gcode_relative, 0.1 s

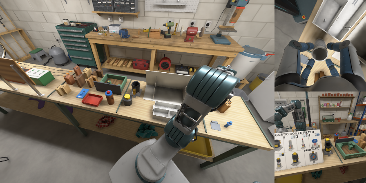R 111 -442 108, 0 0 -100, 49 -87 0, 63, tips 0 -41 157, 41 0 157, 0 41 157, -41 0 157. Base. Camera 7 117 673, 59 -40 -71, -56 -83 0

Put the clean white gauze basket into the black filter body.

G91 G1 X0.0 Y0.0 Z0.0 A0.0 B0.0 C0.0 S55.5
M100 (thumb) 0.0 0.9 0.0
M100 (index) -1.0 0.0 0.0
M100 (middle) 0.0 -1.0 0.0
M100 (ring) 1.0 0.0 0.0
